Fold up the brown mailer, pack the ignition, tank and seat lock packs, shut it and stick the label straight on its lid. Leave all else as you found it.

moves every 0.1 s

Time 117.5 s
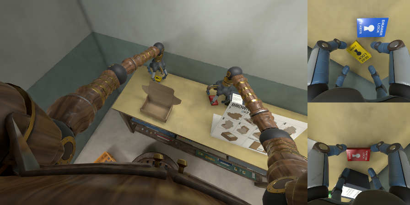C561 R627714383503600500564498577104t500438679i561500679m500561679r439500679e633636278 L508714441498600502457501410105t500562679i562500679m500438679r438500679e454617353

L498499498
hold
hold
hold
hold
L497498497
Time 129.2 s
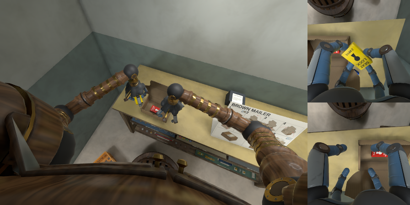C561 R532697339501600505467496594103t500438679i561500679m500561679r439500679e620640289 L474696369501600503406502466047t500533677i555500679m501467678r454499678e387641308

R547500474e538494465 L548498478t501493497e522497526
R547500474e538491464 L548498478t501493497e524496527
R548500477499501499500e537488463 L549498478t501492496e530502523
R549500482499503499500e533487464 L548500478t501492496e529496527
R547499500499506500500e524488473 L542509484t501492497e526496523
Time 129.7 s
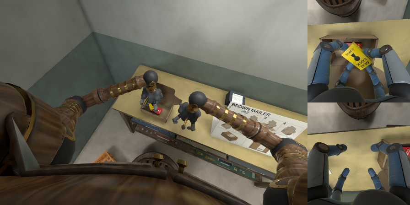C561 R558697329502600505470496595103t500438679i562500679m500561679r438500679e641635269 L500696358501600503406502466047t500533677i555500679m501467678r454499678e400641322

R543499519499510500500e514492487 L533520492t501493497e524503512
R535499534499513500500e503495502 L519530500500501499500t501493497
R527498542499514500500 L506536505t501493496
R524498545500514499500 L500533505t501493496
R523498545501515499500 L499527503501500499500t501493497
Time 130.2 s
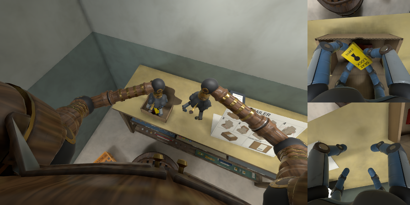C561 R574697347502600502491498600103t500438679i562500679m500561679r438500679e643633268 L508712358501600502406501467047t500533677i555500679m501467678r454499678e409644323

R524498545501515499500e493495523 L499519501t501493497
R525498545501514499500e494493525 L499513499t501493497
R526498545501514500500e493492524 L499506499t501493497
R528498542501515500500e493492522 Lt501493497
R535498536502516499500e497492517 Lt501493497
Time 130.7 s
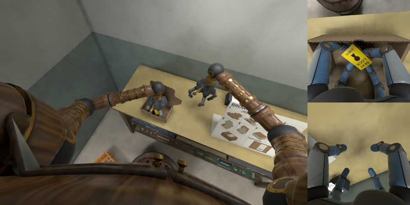C561 R590696373502600500522499597103t500438679i562500679m500561679r438500679e639629281 L508718359501600503406502467047t500533677i555500679m501467678r454499678e409645321

R541498528502517499500e500493510 Lt501493497
R547498517502517499500e504495501 Lt501493497
R551498507502517499500e508496493 Lt501493497
R552499500501517499500e509497489 Lt501493497
R552499497501516500500e509497489 Lt501493497
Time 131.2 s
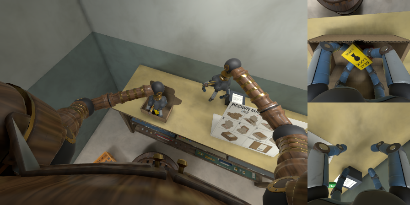C561 R616696380503600501552498585103t500438679i562500679m500561679r438500679e642627280 L508718359501600503406502467047t500533677i555500679m501467678r454499678e409645321

R551499494501513500500e510497488 Lt501493497
R551499491501510499500e511496488 Lt501493497
R550499487500507499500e511495486 Lt501493497
R549499484e512494485 Lt501493497
R548499481500500499500e512494483 Lt501493497
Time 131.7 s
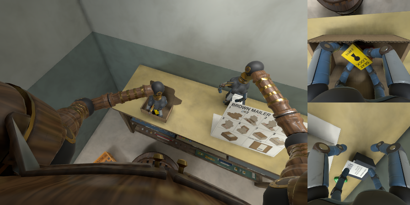C561 R644696375503600500563498577103t500438679i562500679m500561679r438500679e648624271 L508718359501600503406502467047t500533677i555500679m501467678r454499678e408645321

R548499479500498499500e512494482 Lt501493497
R548499479500498499500e511493483 Lt501493497
R547499479500498500500 Lt501493497
R546499479500498500500 Lt501493497
R547499479500498499500 Lt501493497r523498491
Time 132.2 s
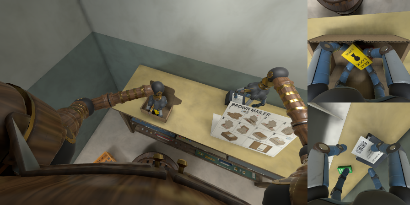C561 R671696364503600501560498580103t500438679i562500679m500561679r438500679e654621260 L508718359501600503406502467047t500533677i555500679m501467678r454499678e408645321

R547499479500497499500 Lt501493497
R546499479 Lt501493497
R547499479500498499500 Lt501493497
R547499479500498499500 Lt501493497
R547501479500498499500e507488498 Lt501493497
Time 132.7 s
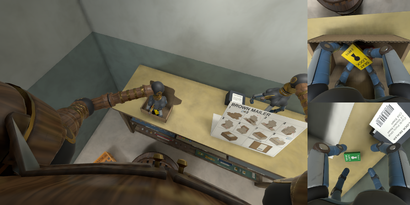C561 R698697353503600501556498583103t500438679i562500679m500561679r438500679e658618255 L508718359501600503406502467047t500533677i555500679m501467678r454499678e408645321

R544506480501498499500e506489502 Lt501493497
R531521486 Lt501493497
R516535492500499499500 Lt501493497
R504536497 Lt501493497
R499527499 Lt501493497
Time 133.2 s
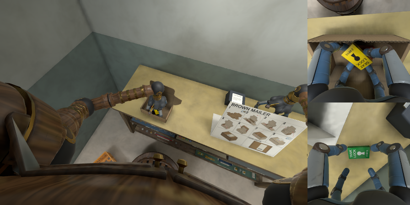C561 R710711348503600501554498584103t500438679i562500679m500561679r438500679e657618258 L507718359501600503406502467047t500533677i555500679m501467678r454499678e408645321

R497514499 Lt501493497
R498503499 Lt501493497
Lt501493497
Lt501493497
Lt501493497
Lt501493497
L498500500t501493497
